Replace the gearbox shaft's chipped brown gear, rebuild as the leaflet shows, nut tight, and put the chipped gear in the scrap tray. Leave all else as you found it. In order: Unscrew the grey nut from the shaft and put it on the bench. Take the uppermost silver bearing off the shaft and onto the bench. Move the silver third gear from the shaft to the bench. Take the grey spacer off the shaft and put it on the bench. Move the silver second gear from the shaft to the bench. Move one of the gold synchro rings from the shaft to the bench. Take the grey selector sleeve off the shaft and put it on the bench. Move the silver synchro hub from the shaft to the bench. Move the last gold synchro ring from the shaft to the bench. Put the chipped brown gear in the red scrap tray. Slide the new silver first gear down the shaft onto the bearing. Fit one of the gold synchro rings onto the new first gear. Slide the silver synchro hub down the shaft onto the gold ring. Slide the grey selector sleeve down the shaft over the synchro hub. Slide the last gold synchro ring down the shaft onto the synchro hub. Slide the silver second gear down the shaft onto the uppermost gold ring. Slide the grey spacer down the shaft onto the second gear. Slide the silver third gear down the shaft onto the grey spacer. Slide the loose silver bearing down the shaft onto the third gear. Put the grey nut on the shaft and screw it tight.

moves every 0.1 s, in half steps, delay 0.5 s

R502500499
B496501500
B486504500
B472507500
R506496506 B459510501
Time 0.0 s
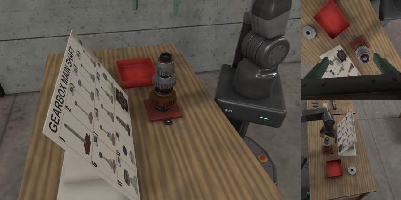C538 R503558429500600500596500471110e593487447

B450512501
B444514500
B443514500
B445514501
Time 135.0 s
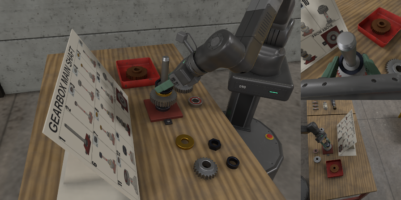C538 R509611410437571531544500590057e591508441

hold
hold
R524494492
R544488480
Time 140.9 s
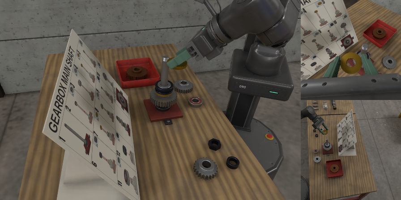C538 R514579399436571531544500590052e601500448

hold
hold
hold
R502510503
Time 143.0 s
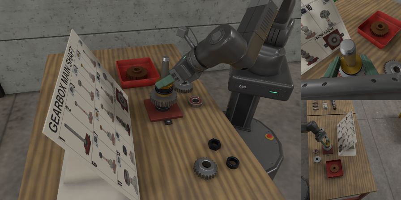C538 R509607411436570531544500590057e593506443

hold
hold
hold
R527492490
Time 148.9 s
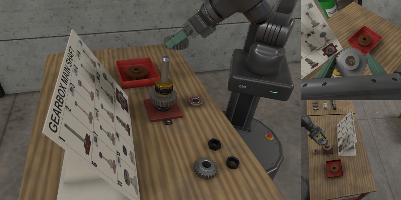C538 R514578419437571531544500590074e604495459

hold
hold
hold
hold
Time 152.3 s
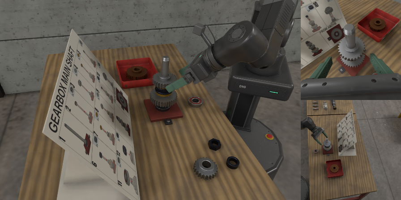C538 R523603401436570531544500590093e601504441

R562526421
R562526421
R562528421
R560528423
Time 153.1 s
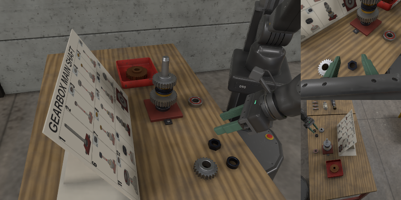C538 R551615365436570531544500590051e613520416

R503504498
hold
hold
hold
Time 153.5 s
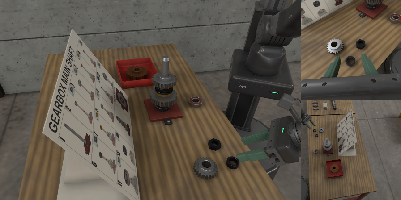C538 R560621352436570532544500590051e618530408

hold
R498498501
R497498502
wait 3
R490518506
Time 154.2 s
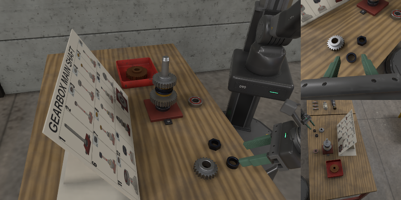C538 R561622352436571531544500590051e618530407

R481536512
R478540514
R481534512
R486524508
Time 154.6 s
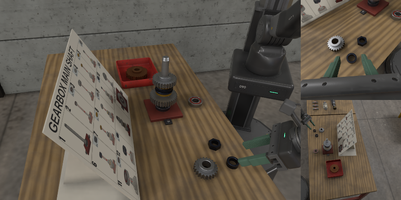C538 R560622352436571531544500590051e618530407

R492516505
R495508503
hold
R501498502
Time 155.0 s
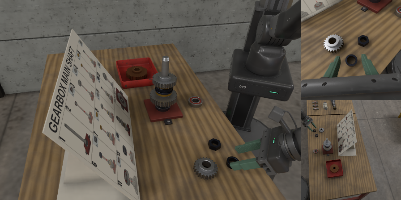C538 R556630354437571531544500590051e615533405

R501498502500500500460
R501498502500500500460
R501498502500500500460
R501498502500500500461
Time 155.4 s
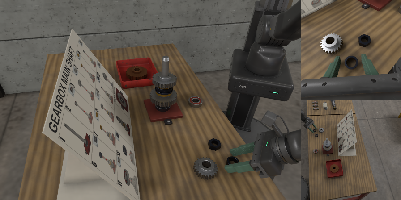C538 R555633355436571531544500590051e614535404

hold
hold
hold
hold
hold
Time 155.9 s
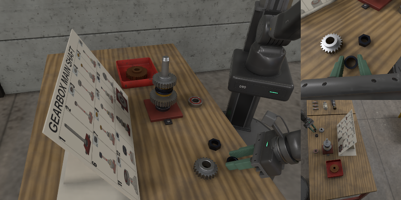C538 R555633355437571531544500590031e614535404

hold
R499468503
R495436508
R485416521
R471410537
R457416552
R448426563
R443432568
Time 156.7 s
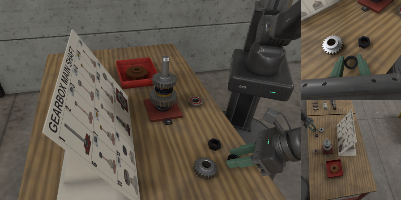C538 R555626355437571531544500590031e614531407

R446434569
R446434569
R445432567
R445432567
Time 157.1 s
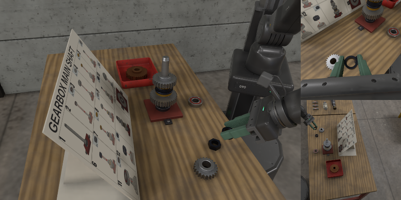C538 R546608366437571531544500590031e611518419

R445434570
R443438571
R440448575
R437468577
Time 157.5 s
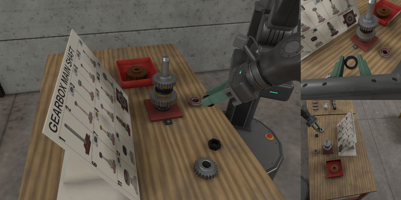C538 R534594380437571531544500590031e607508433

R437486577
R450498564
R467502546
R484502524
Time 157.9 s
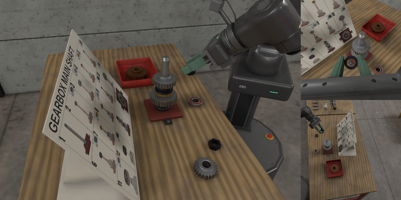C538 R521581396437571531544500590031e604501446

hold
hold
hold
hold
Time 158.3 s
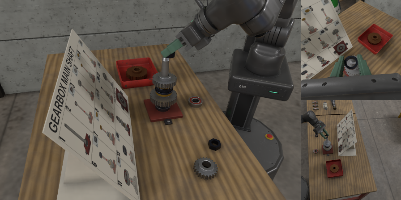C538 R510580410437571531544500590031e601498453

R501498502
hold
R504498502
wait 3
R501510502
R501526502
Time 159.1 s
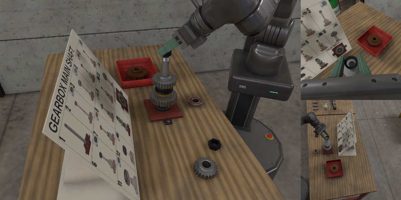C538 R509580411437571531544500590031e600498453

R501538502
R503544501
R503550501
R501554502
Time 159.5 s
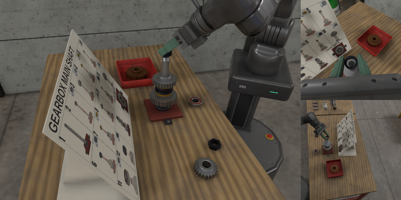C538 R509581411437571531544500590031e600498453

R501542502
R503524501498500501540
R503510501498500501540
R501502502500500500540
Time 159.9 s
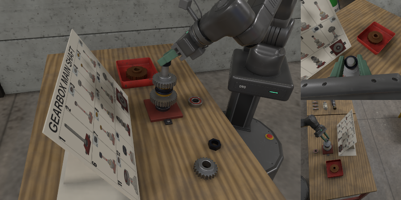C538 R509591411437571532544500590031e597501449

R501500502500500500540
R501500502500500500540
R501498502500500500531
hold
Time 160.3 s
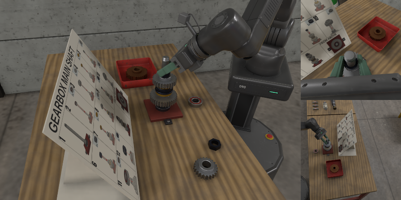C538 R509598411436570531544500590031e596503447

hold
hold
hold
hold
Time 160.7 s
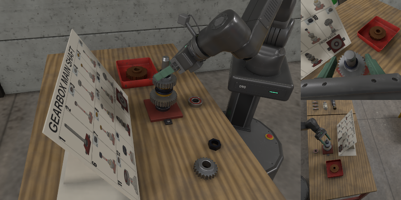C538 R509598411436570532544500590071e595503447

hold
R527492490
R551488476
R563492454
R563506435
R554522420
R540532414
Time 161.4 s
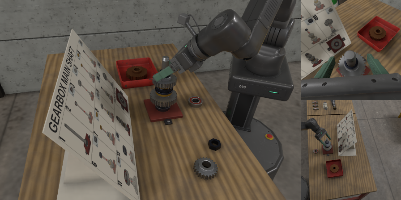C538 R510598410437570532544500590079e597502447

R535536412
R533536413
R533536413
R535536412
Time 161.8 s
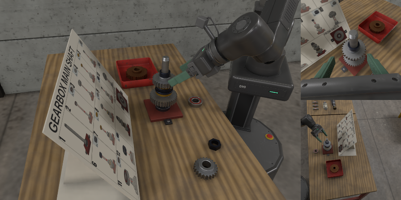C538 R523598398436570532544500590079e602505439

R535536412
R533536413
R533538416
R531538422
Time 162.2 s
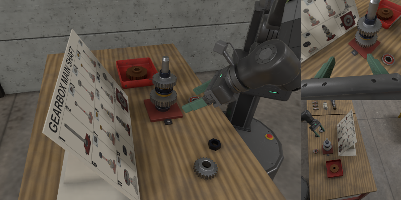C538 R530606378436570532545500590079e603515424

R522534441
R514530465
R507516484
R502504496
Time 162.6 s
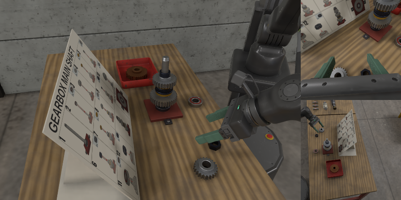C538 R537614359437570532545500590079e606529411

hold
hold
hold
hold
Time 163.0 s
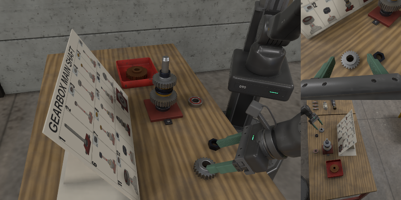C538 R541622347436570532544499590079e607538404

R490518506
R480536513
R478540514
R483534511
R488526507
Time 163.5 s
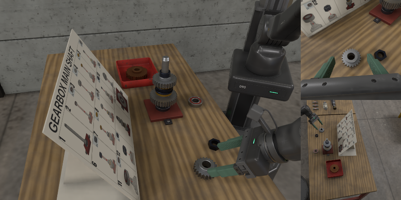C538 R542622347436570532544500590079e608538404

R492516505
R495506503
hold
R499498503
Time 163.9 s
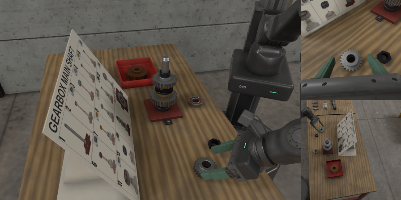C538 R538629349436570532544500590079e604541402

R501498502500500500460
R501498502500500500460
R501498502500500500460
hold
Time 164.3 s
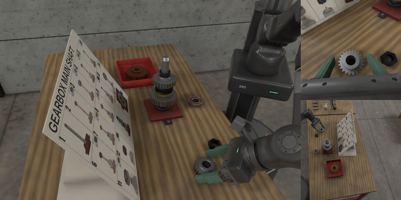C538 R536632349436570532544500590079e604542402

R501498502498500501460
R501498502498500501490
R501498502500500500490
R501498502499500498490
hold
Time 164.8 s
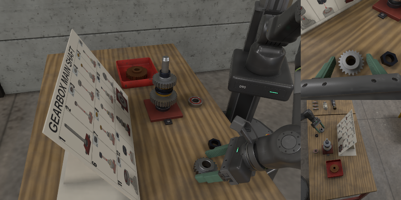C538 R536632350436570532544500590060e604542402

hold
hold
R501498502500500500500
hold
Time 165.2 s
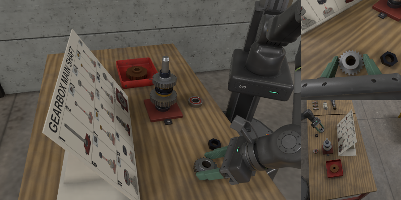C538 R536632350437571531544500590060e604542402

hold
R499470503
R499440506
R493416519
R486408537
R478412556
R473422566
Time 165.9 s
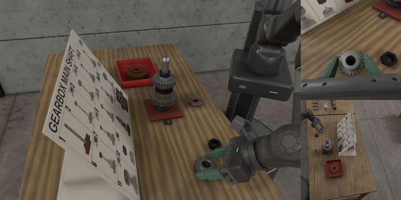C538 R536631350437571531544500590060e604541403

R469428571
R468428574
R468430574
R468430574
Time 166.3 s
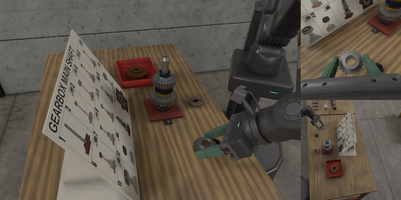C538 R533612357437571531544500590060e604527412

R468430574
R469430576
R469436578
R466448582
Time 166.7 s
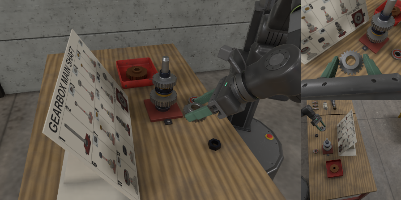C538 R526597373437571531544500590060e602514426

R462468587
R462486587
R472498572
R481502549
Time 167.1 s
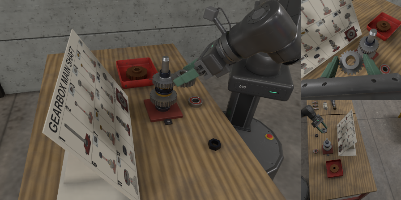C538 R519583390437571531544500590060e602504441

R493500526
hold
hold
hold
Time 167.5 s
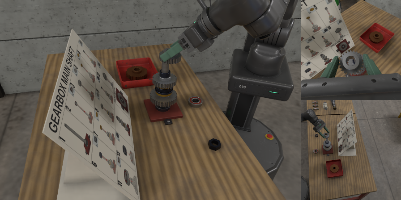C538 R511579407437571531544500590060e601499452

R501510502
R501522502
R501528502
R501532502
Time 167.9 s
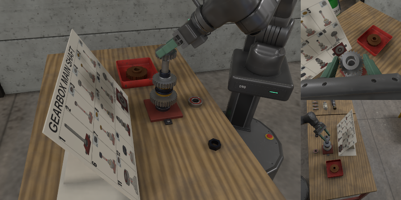C538 R509580410437571531544500590059e601498454

R501540502
R501540502
R501534502
R501522502500500500519
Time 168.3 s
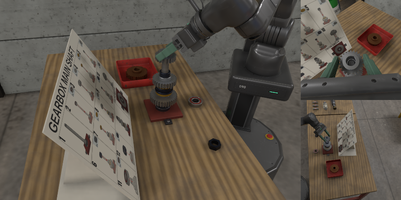C538 R509584411437571531544500590060e600499452

hold
R501506502
hold
hold
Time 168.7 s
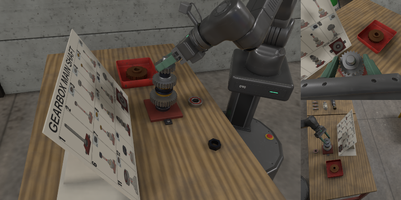C538 R509593410437571531544500590060e597501449

hold
R501498502
hold
hold
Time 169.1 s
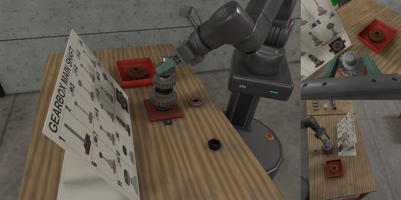C538 R509594410436570531544500590079e597502448

hold
R524492492
R548490482
R569500483
R578520494500500500489
R573542511
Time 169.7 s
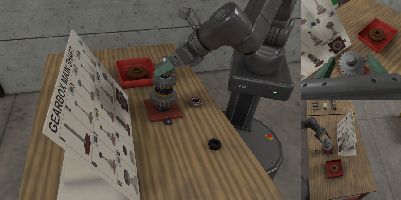C538 R509594410437571531544500590079e597502448

R564560526
R558568532
R558570532
R555568532
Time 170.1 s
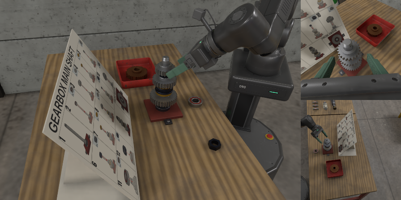C538 R522595407436570531544500590079e603500448

R550564530
R534552521
R522538512
R511520507
